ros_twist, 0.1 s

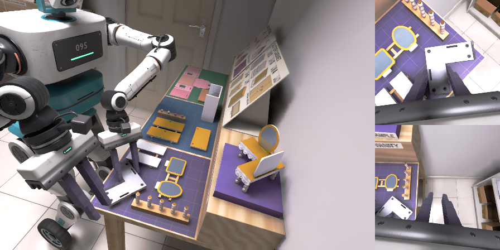R 513 -354 999, 47 4 -88, 4 -100 -2, 26. L 424 -128 830, 30 -15 -94, -45 -90 0, 53. Base. Camera 734 -554 1441, -24 77 -59, 91 40 15

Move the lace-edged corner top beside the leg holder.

right_twist: {linear: {x: 0.000, y: 0.000, z: 0.000}, angular: {x: 0.00, y: 0.00, z: 0.00}}
right_gripper: {position: 0.025}
left_twist: {linear: {x: -0.002, y: 0.000, z: -0.045}, angular: {x: 0.03, y: -0.08, z: 0.00}}
left_gripper: {position: 0.043}
cmd_vel: {linear: {x: 0.000, y: 0.000}, angular: {z: 0.00}}
